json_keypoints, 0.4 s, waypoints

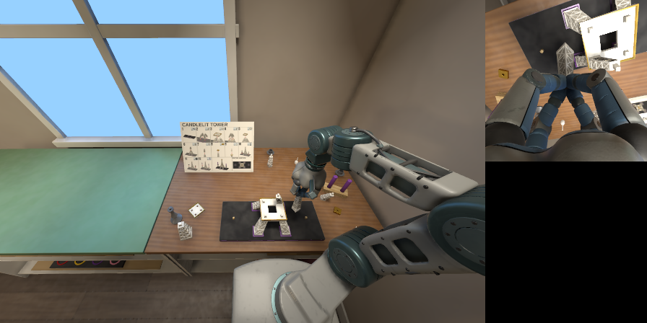R 380 -62 226, 5 -1 -100, 87 49 4, 0, tips 0 -9 156, 10 0 157, 0 10 157, -9 0 157. Base. Head 0 45. Camera 21 163 754, 71 0 -71, 0 -100 0
{"arm": {"points": [374.7, -61.5, 345.9, 371.4, -67.3, 225.7, 388.8, -57.5, 226.4], "thumb": [0.0, -8.8, 156.1], "index": [9.7, 0.0, 156.7], "middle": [0.0, 9.5, 157.5], "ring": [-8.8, 0.0, 157.1]}, "base": [0.0, 0.0, 0.000], "head": [0.001, 0.788]}

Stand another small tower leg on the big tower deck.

{"arm": {"points": [347.3, 25.2, 366.0, 343.2, 23.1, 245.7, 363.0, 26.2, 246.6], "thumb": [0.0, 23.3, 130.1], "index": [-36.9, 0.0, 109.3], "middle": [0.0, -38.1, 107.2], "ring": [38.2, 0.0, 109.1]}}
